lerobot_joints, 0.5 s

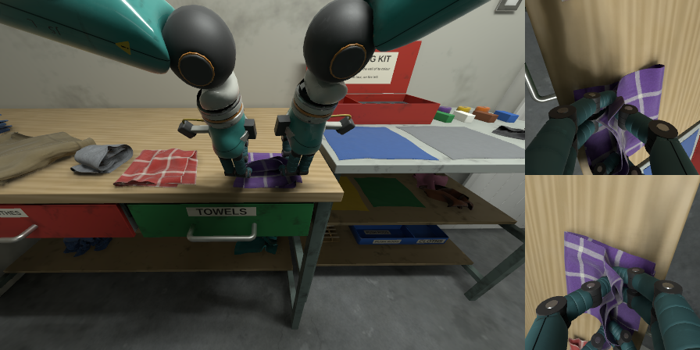R joints 100 40 -106 97 60 -49 -95, 544 -53 857, 46 11 -88, -87 -15 -47, 0, tips 0 -8 143, 12 5 144, -12 5 145. L joints 88 39 -91 97 -127 61 81, 544 41 853, 48 -10 -87, 86 -13 49, 0, tips 0 4 147, 12 -4 147, -12 -6 148. Torso joints 481. Base. Head 0 33. Camera 197 0 1055, 84 0 -54, 0 -100 0
{"right_j1.pos": 99.6, "right_j2.pos": 40.0, "right_j3.pos": -105.9, "right_j4.pos": 97.3, "right_j5.pos": 60.2, "right_j6.pos": -48.7, "right_j7.pos": -94.9, "right_grip.pos": 0, "right_thumb_x.pos": 0.0, "right_thumb_y.pos": -7.6, "right_thumb_z.pos": 142.6, "right_index_x.pos": 11.5, "right_index_y.pos": 4.9, "right_index_z.pos": 144.3, "right_middle_x.pos": -11.5, "right_middle_y.pos": 4.6, "right_middle_z.pos": 144.8, "left_j1.pos": 88.1, "left_j2.pos": 39.0, "left_j3.pos": -90.7, "left_j4.pos": 96.5, "left_j5.pos": -126.6, "left_j6.pos": 60.7, "left_j7.pos": 81.1, "left_grip.pos": 0, "left_thumb_x.pos": 0.0, "left_thumb_y.pos": 4.4, "left_thumb_z.pos": 146.6, "left_index_x.pos": 11.5, "left_index_y.pos": -4.1, "left_index_z.pos": 147.3, "left_middle_x.pos": -11.5, "left_middle_y.pos": -5.6, "left_middle_z.pos": 147.7, "t1.pos": 480.6, "forward.pos": 0.0, "left.pos": 0.0, "turn_left.pos": 0.0, "pan.pos": 0.0, "tilt.pos": 33.0}

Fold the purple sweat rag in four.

{"right_j1.pos": 99.7, "right_j2.pos": 40.3, "right_j3.pos": -105.8, "right_j4.pos": 97.4, "right_j5.pos": 61.9, "right_j6.pos": -48.6, "right_j7.pos": -95.8, "right_grip.pos": 0, "right_thumb_x.pos": 0.0, "right_thumb_y.pos": 6.5, "right_thumb_z.pos": 135.3, "right_index_x.pos": 11.5, "right_index_y.pos": -6.0, "right_index_z.pos": 139.1, "right_middle_x.pos": -11.5, "right_middle_y.pos": -7.1, "right_middle_z.pos": 139.5, "left_j1.pos": 88.1, "left_j2.pos": 38.9, "left_j3.pos": -90.6, "left_j4.pos": 96.2, "left_j5.pos": -125.0, "left_j6.pos": 60.8, "left_j7.pos": 80.1, "left_grip.pos": 0, "left_thumb_x.pos": 0.0, "left_thumb_y.pos": -18.9, "left_thumb_z.pos": 133.0, "left_index_x.pos": 11.5, "left_index_y.pos": 14.2, "left_index_z.pos": 137.9, "left_middle_x.pos": -11.5, "left_middle_y.pos": 13.9, "left_middle_z.pos": 137.9, "t1.pos": 480.5, "forward.pos": 0.1, "left.pos": 0.0, "turn_left.pos": 0.0, "pan.pos": 0.0, "tilt.pos": 33.0}
